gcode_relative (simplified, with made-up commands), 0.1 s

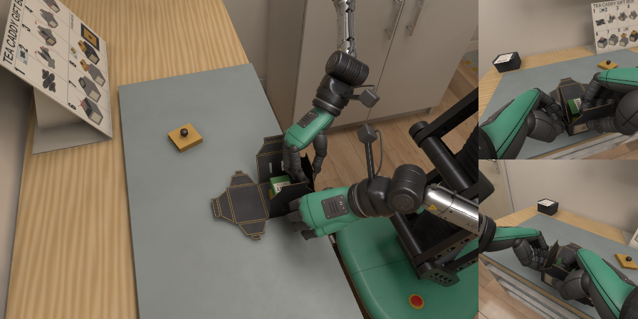R 465 11 85, -4 42 -90, 100 10 0, 0, tips 16 43 122, 21 56 125, 4 55 124, -13 53 122, -28 53 109. L 493 64 65, 3 -49 -87, -100 -6 0, 7, tips 14 -36 124, 21 -59 125, 4 -58 125, -12 -58 122, -28 -60 109. Base. Camera 712 454 742, -14 -62 -77, -97 25 -2

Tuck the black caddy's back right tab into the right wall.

T2 G91 G1 X-0.6 Y0.0 Z-0.1 A0.0 B-0.1 C0.7 S7.2
